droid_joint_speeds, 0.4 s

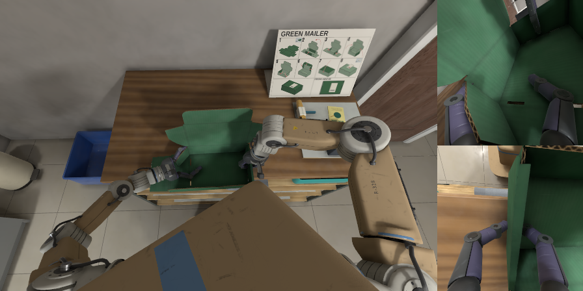R joints 92 13 -110 92 -65 1 77, 382 -117 26, 0 9 -100, -4 100 9, 3, tips 0 -10 143, 0 10 143. L joints 17 40 -45 90 -23 17 92, 419 107 31, 44 -87 -22, -83 -31 -47, 80, tips 0 41 146, 0 -56 145. Torso joints 490. Base. Camera 118 21 810, 42 -2 -91, -3 -100 0

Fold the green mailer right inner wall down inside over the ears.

[-0.01, -0.02, 0.01, -0.01, 0.00, 0.00, 0.02, 0.91, 0.000, -0.051, 0.018, 0.000, 0.062, 0.026, 0.00, 0.00, 0.00, 0.00, 0.00, 0.00, 0.00, 0.35, 0.000, 0.000, 0.000, 0.000, 0.000, 0.000, 0.000, 0.000, 0.000, 0.000]
